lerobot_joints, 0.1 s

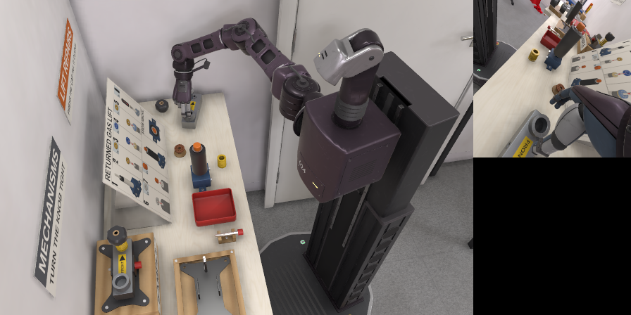R joints 94 96 -127 62 134 -67 -110, 244 -584 97, -11 -17 -98, 51 84 -20, 68, tips 13 -1 104, 20 80 105, 5 79 105, -9 34 55, -18 32 50. Torso joints 681. Base. Camera 541 494 1190, -25 -57 -78, -91 41 -1
{"j1.pos": 93.8, "j2.pos": 96.0, "j3.pos": -127.4, "j4.pos": 61.6, "j5.pos": 134.3, "j6.pos": -66.8, "j7.pos": -109.7, "grip.pos": 84, "thumb_x.pos": 12.8, "thumb_y.pos": -1.1, "thumb_z.pos": 104.5, "index_x.pos": 19.8, "index_y.pos": 79.6, "index_z.pos": 105.4, "middle_x.pos": 5.1, "middle_y.pos": 79.3, "middle_z.pos": 105.2, "ring_x.pos": -8.6, "ring_y.pos": 34.0, "ring_z.pos": 55.4, "little_x.pos": -17.7, "little_y.pos": 32.5, "little_z.pos": 50.2, "t1.pos": 680.7, "forward.pos": 0.0, "left.pos": 0.0, "turn_left.pos": 0.0}

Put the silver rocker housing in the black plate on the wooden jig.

{"j1.pos": 91.3, "j2.pos": 93.4, "j3.pos": -129.9, "j4.pos": 58.2, "j5.pos": 140.3, "j6.pos": -65.0, "j7.pos": -113.4, "grip.pos": 84, "thumb_x.pos": 12.8, "thumb_y.pos": -1.4, "thumb_z.pos": 104.4, "index_x.pos": 19.7, "index_y.pos": 79.9, "index_z.pos": 105.4, "middle_x.pos": 5.1, "middle_y.pos": 79.1, "middle_z.pos": 105.2, "ring_x.pos": -8.7, "ring_y.pos": 34.1, "ring_z.pos": 56.0, "little_x.pos": -17.4, "little_y.pos": 32.5, "little_z.pos": 50.4, "t1.pos": 680.6, "forward.pos": -0.1, "left.pos": 0.0, "turn_left.pos": 0.0}
